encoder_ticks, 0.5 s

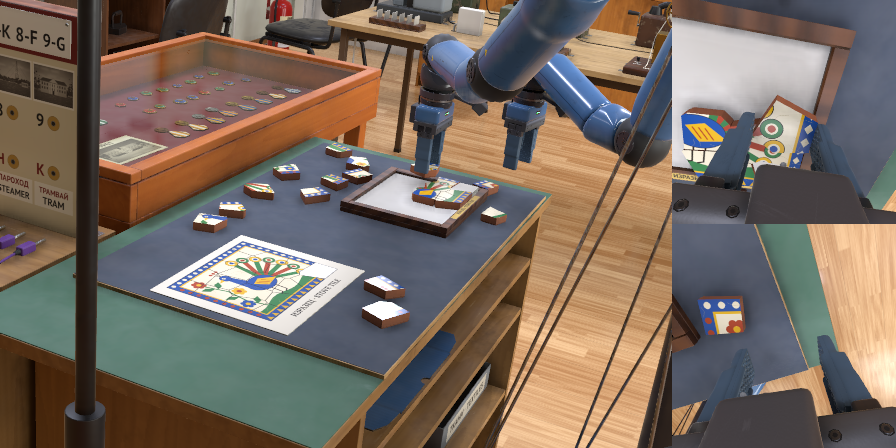R joints 15 10 102 0 -112 -25, 474 -322 75, 0 0 -100, 17 -99 0, 61. L joints -36 45 44 0 -89 55, 565 -136 71, 0 0 -100, 32 -95 0, 54. Torso joints 702. Base. Camera -601 1404 687, 62 -69 -37, -71 -70 10
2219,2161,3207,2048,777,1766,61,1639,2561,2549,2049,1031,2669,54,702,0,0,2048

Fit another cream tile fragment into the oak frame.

2219,2161,3206,2048,777,1766,61,1638,2567,2530,2050,1045,2680,44,702,0,0,2048
